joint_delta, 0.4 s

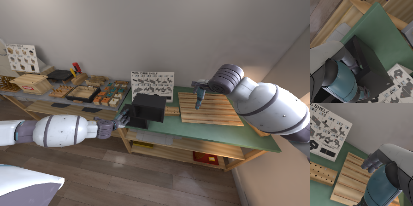R joints 63 48 -50 127 39 -93 62, 617 -155 340, 6 3 -100, 100 -3 6, 107, tips 21 -3 153, 30 124 155, 6 125 154. L joints 63 72 -97 122 -9 -40 -91, 598 309 135, 97 -24 0, 0 0 100, 10, tips 22 -36 155, 29 -66 154, 7 -67 153. Torso joints 554. Base. Camera 128 15 757, 70 12 -71, 17 -99 0

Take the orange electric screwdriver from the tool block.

R464592544474561600415470t500515500i500483500m500482500 L499499500501499499501490t501481495i500511496m500505498 B500500500
